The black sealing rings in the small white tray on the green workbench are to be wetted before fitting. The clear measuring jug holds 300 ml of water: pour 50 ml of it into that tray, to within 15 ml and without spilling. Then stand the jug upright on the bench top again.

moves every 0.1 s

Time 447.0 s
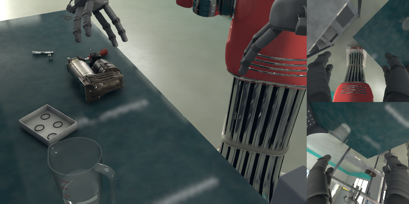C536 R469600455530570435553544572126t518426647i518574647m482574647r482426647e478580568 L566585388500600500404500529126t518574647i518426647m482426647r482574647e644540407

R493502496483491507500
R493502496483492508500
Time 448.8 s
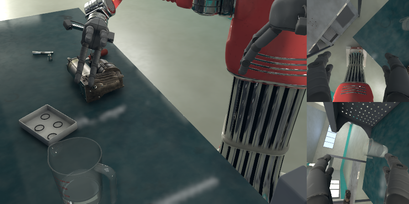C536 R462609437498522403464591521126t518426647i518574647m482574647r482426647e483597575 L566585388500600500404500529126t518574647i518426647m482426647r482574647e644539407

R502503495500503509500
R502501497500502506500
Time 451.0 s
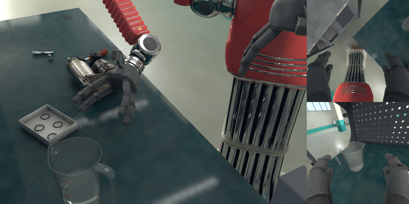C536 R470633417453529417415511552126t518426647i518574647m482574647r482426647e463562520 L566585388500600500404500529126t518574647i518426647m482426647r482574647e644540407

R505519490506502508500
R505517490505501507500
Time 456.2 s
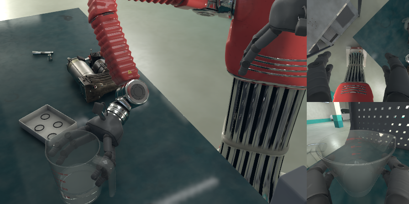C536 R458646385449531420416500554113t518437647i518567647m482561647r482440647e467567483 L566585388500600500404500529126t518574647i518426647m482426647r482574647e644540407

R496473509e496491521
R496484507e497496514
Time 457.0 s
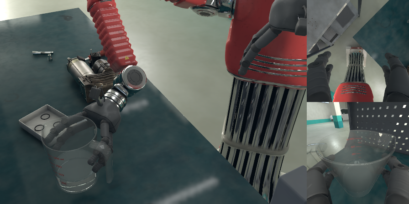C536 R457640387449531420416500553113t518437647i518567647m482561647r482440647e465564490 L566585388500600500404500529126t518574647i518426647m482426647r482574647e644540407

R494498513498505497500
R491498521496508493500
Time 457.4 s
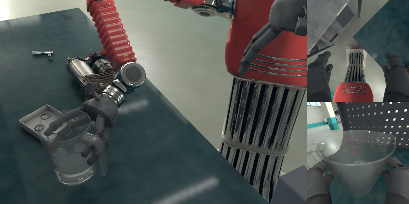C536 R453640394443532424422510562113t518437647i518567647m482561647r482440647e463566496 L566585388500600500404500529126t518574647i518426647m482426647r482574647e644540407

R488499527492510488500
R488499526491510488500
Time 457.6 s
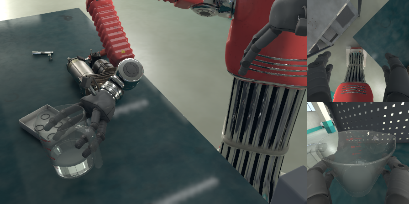C536 R451640400441533426428520567113t518437647i518567647m482561647r482440647e461569503 L566585388500600500404500529126t518574647i518426647m482426647r482574647e644540407

R489499525490509488500
R489499524490509488500
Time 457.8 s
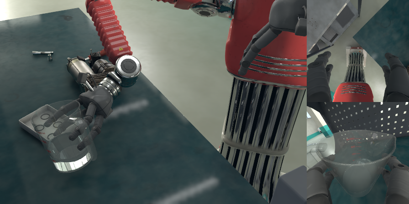C536 R448640405439533428435531570113t518437647i518567647m482561647r482440647e460573510 L566585388500600500404500529126t518574647i518426647m482426647r482574647e644540407

R490500523490508489500e496530538
R490500522489508489500e499533536
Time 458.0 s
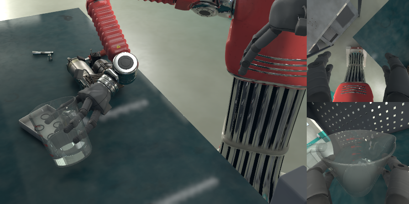C536 R446641409437533429441539571113t518438647i518567647m482561647r482440647e459579518 L565585388500600500404500529126t518574647i518426647m482426647r482574647e644540407

R490500522488508489500
R491499521488508489500
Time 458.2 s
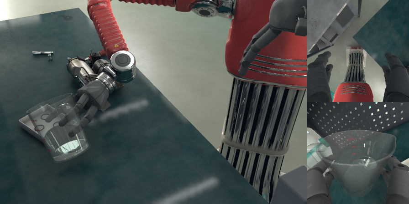C536 R443641415436532431451552570113t518438647i518567647m482561647r482440647e459587527 L565585388500600500404500529126t518574647i518426647m482426647r482574647e644540407

R492500520488507490500e509549537
R492500518488507491500e512544532
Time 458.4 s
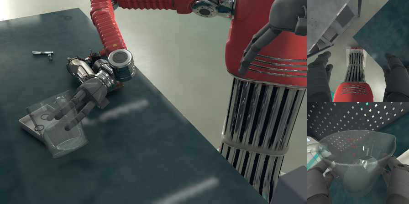C536 R442642419435532431459561567113t518438647i518567647m482561647r482440647e461598535 L565585388500600500404500529126t518574647i518426647m482426647r482574647e644540407

R493501517489507492500
R495498513490505493500i500456501m500457498
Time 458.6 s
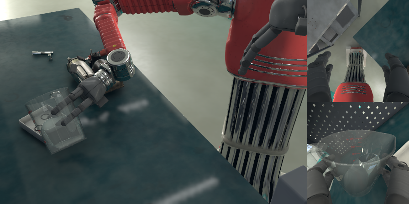C536 R440642422433530432466569564113t518438647i518567647m482561647r482440647e464606540 L565585388500600500404500529126t518574647i518426647m482426647r482574647e644540407

R496499512492504494500
R497498508494503496500
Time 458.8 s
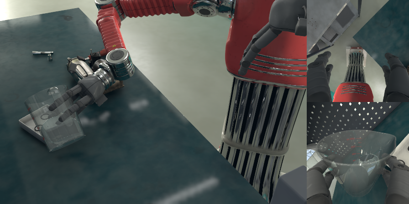C536 R439643424432529433471574561113t518438647i518567647m482561647r482440647e466611544 L566585388500600500404500529126t518574647i518426647m482426647r482574647e644540407

R499498505495502498500
R500498503497501499500
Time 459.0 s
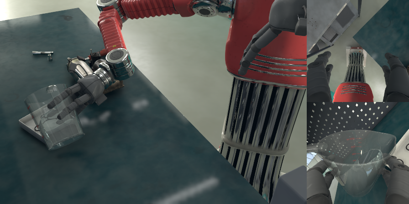C536 R438643425432528433474576559113t518438647i518567647m482561647r482440647e467613545 L566585388500600500404500529126t518574647i518426647m482426647r482574647e644540407

hold
hold
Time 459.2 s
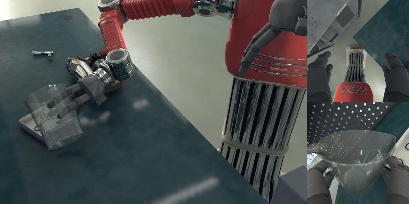C536 R438643426432528433474577558113t518438647i518567647m482561647r482440647e468614546 L566585388500600500404500529126t518574647i518426647m482426647r482574647e644540407

hold
hold
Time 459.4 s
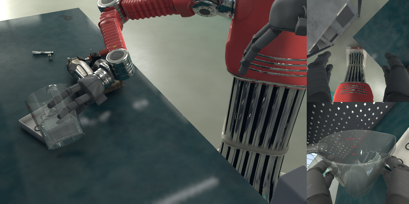C536 R438643426432528433474577558113t518438647i518567647m482561647r482440647e468614546 L566585388500600500404500529126t518574647i518426647m482426647r482574647e644540407

hold
hold
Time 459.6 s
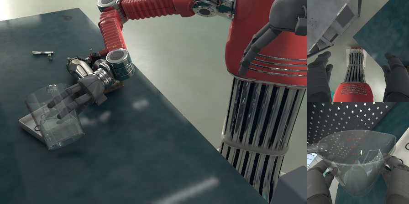C536 R438643426432528433474577558113t518438647i518567647m482561647r482440647e467614546 L566585388500600500404500529126t518574647i518426647m482426647r482574647e644540407

hold
hold
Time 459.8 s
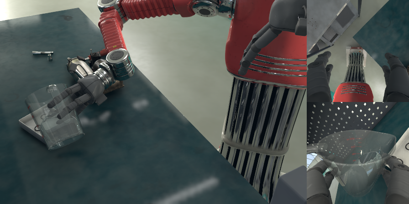C536 R438643426432528433474577558113t518438647i518567647m482561647r482440647e467614546 L566585388500600500404500529126t518574647i518426647m482426647r482574647e644540407

hold
hold
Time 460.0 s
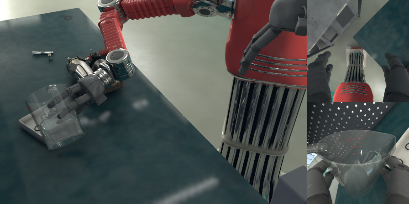C536 R438643426432528433474577558113t518438647i518567647m482561647r482440647e467614546 L566585388500600500404500529126t518574647i518426647m482426647r482574647e644540407

hold
hold
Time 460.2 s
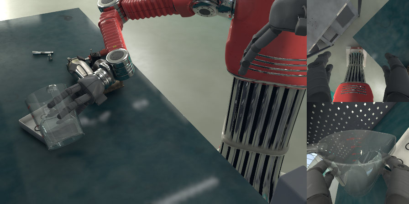C536 R438643426432528433474577558113t518438647i518567647m482561647r482440647e467614546 L566585388500600500404500529126t518574647i518426647m482426647r482574647e644540407

hold
hold
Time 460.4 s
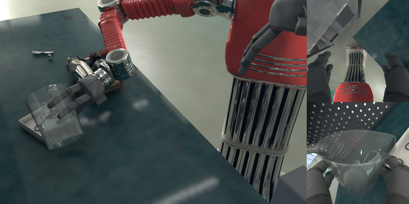C536 R438643426432528433474577558113t518438647i518567647m482561647r482440647e467614546 L566585388500600500404500529126t518574647i518426647m482426647r482574647e644540407

hold
hold
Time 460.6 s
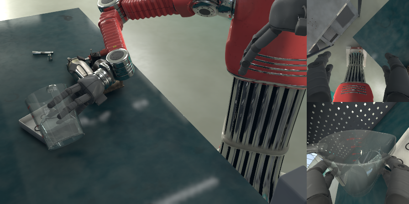C536 R438643426432528433474577558113t518438647i518567647m482561647r482440647e467614546 L566585388500600500404500529126t518574647i518426647m482426647r482574647e644540407

hold
hold
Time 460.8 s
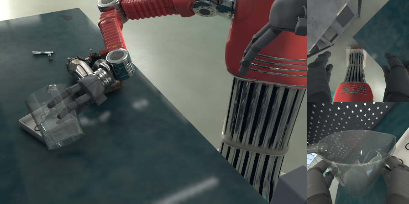C536 R438643426432528433474577558113t518438647i518567647m482561647r482440647e467614546 L566585388500600500404500529126t518574647i518426647m482426647r482574647e644540407

hold
hold
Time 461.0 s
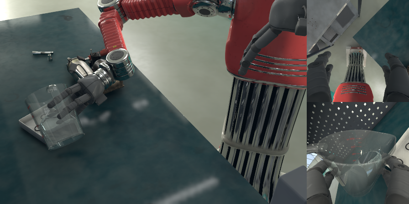C536 R438643426432528433474577558113t518438647i518567647m482561647r482440647e467614546 L566585388500600500404500529126t518574647i518426647m482426647r482574647e644540407

hold
hold
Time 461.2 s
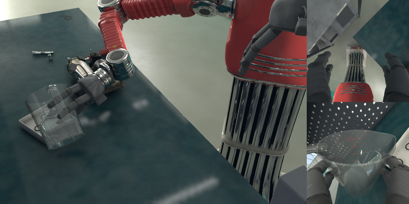C536 R438643426432528433474577558113t518438647i518567647m482561647r482440647e467614546 L566585388500600500404500529126t518574647i518426647m482426647r482574647e644540407

hold
hold
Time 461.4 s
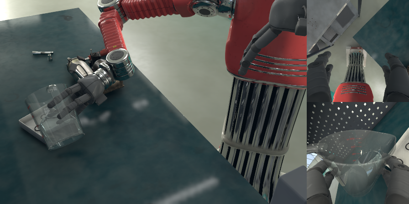C536 R438643426432528433474577558113t518438647i518567647m482561647r482440647e467614546 L566585388500600500404500529126t518574647i518426647m482426647r482574647e644540407

hold
hold
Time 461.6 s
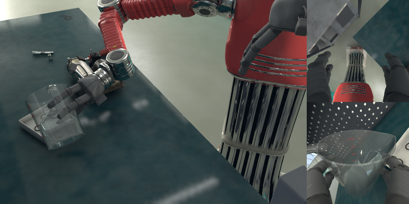C536 R438643426432528433474577558113t518438647i518567647m482561647r482440647e467614546 L566585388500600500404500529126t518574647i518426647m482426647r482574647e644540407

hold
hold
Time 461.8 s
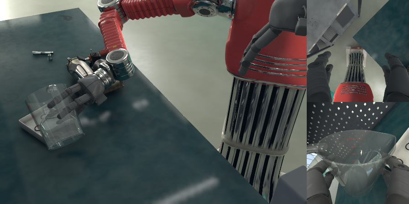C536 R438643426432528433474577558113t518438647i518567647m482561647r482440647e467614546 L566585388500600500404500529126t518574647i518426647m482426647r482574647e644540407

hold
hold
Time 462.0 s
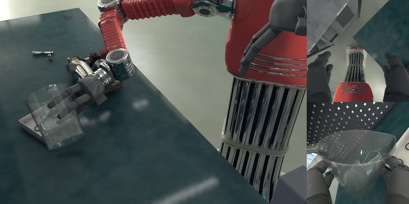C536 R438643426432528433474577558113t518438647i518567647m482561647r482440647e467614546 L566585388500600500404500529126t518574647i518426647m482426647r482574647e644540407

hold
hold
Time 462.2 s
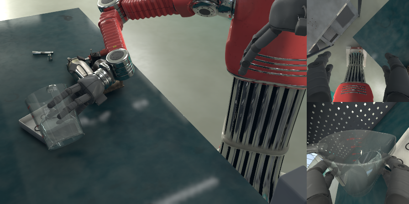C536 R438643426432528433474577558113t518438647i518567647m482561647r482440647e467614546 L566585388500600500404500529126t518574647i518426647m482426647r482574647e644540407

hold
hold
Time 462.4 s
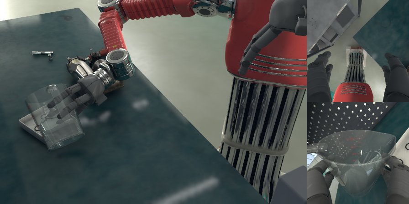C536 R438643426432528433474577558113t518438647i518567647m482561647r482440647e467614546 L566585388500600500404500529126t518574647i518426647m482426647r482574647e644540407

hold
hold
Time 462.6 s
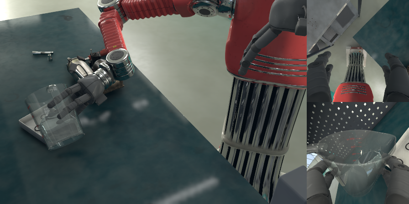C536 R438643426432528433474577558113t518438647i518567647m482561647r482440647e467614546 L566585388500600500404500529126t518574647i518426647m482426647r482574647e644540407

hold
hold
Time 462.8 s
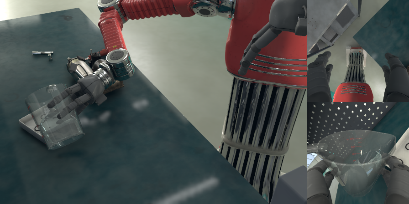C536 R438643426432528433474577558113t518438647i518567647m482561647r482440647e467614546 L566585388500600500404500529126t518574647i518426647m482426647r482574647e644540407

hold
hold
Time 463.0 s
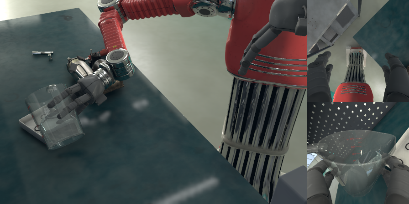C536 R438643426432528433474577558113t518438647i518567647m482561647r482440647e467614546 L566585388500600500404500529126t518574647i518426647m482426647r482574647e644540407

hold
hold
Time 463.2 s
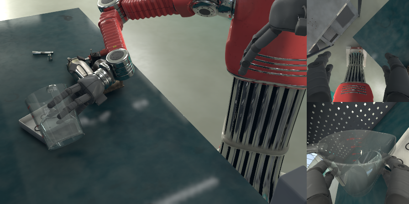C536 R438643426432528433474577558113t518438647i518567647m482561647r482440647e467614546 L566585388500600500404500529126t518574647i518426647m482426647r482574647e644540407

hold
hold
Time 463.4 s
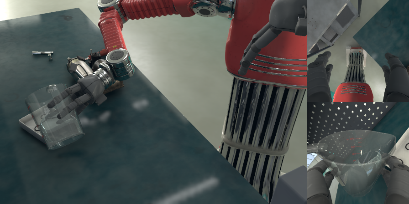C536 R438643426432528433474577558113t518438647i518567647m482561647r482440647e467614546 L566585388500600500404500529126t518574647i518426647m482426647r482574647e644540407

hold
hold
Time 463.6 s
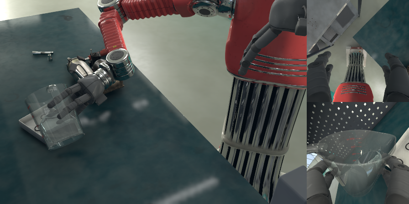C536 R438643426432528433474577558113t518438647i518567647m482561647r482440647e467614546 L566585388500600500404500529126t518574647i518426647m482426647r482574647e644540407

hold
hold
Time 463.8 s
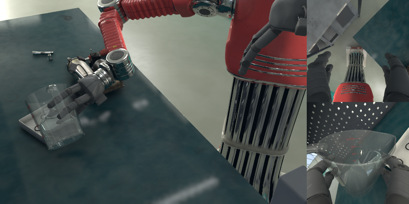C536 R438643426432528433474577558113t518438647i518567647m482561647r482440647e467614546 L566585388500600500404500529126t518574647i518426647m482426647r482574647e644540407

hold
hold
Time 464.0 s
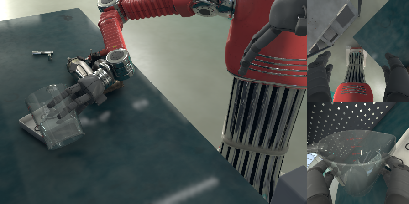C536 R438643426432528433474577558113t518438647i518567647m482561647r482440647e467614546 L566585388500600500404500529126t518574647i518426647m482426647r482574647e644540407

R500502501496500497500
R500508502493500494500
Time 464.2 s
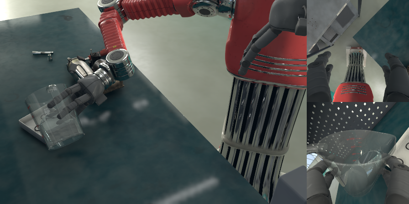C536 R438643426432528433474577558113t518438647i518567647m482561647r482440647e468615546 L566585388500600500404500529126t518574647i518426647m482426647r482574647e644540407

R499511503492500494500
R499509502492500495500
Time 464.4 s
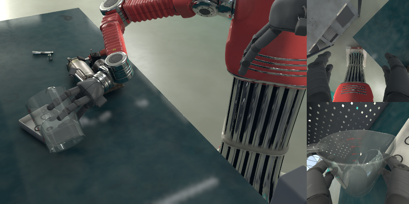C536 R438646426433527431479583552113t518438647i518567647m482561647r482440647e470618548 L565585388500600500404500529126t518574647i518426647m482426647r482574647e644540407

R500504502494500496500
R500499502495500497500
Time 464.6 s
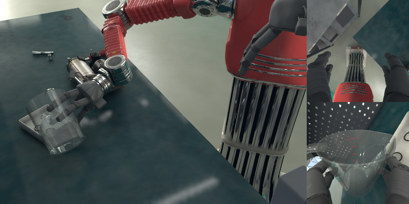C536 R438648426434526429482586549113t518438647i518567647m482561647r482440647e471621549 L565585388500600500404500529126t518574647i518426647m482426647r482574647e644540407

R500495502496500498500
R500496502496500498500
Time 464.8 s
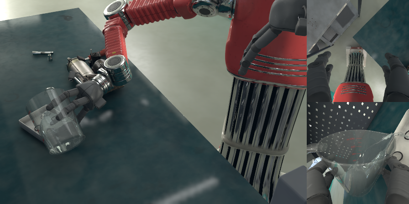C536 R437648426434525429483587546113t518438647i518567647m482561647r482440647e472622550 L566585388500600500404500529126t518574647i518426647m482426647r482574647e644540407

R501497501497500498500
R500497501
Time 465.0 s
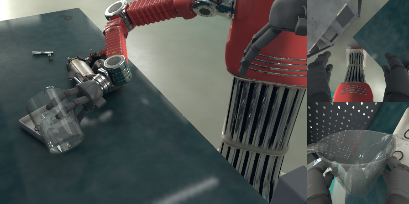C536 R438648427435524428485588544113t518438647i518567647m482561647r482440647e473623550 L566585388500600500404500529126t518574647i518426647m482426647r482574647e644540407

hold
R501497501
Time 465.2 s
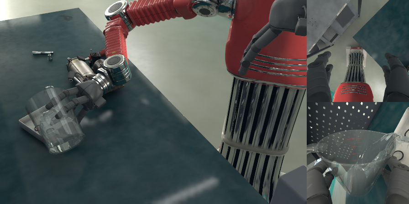C536 R437647426435525428485589544113t518438647i518567647m482561647r482440647e473623550 L566585388500600500404500529126t518574647i518426647m482426647r482574647e644540407

R501497501
hold
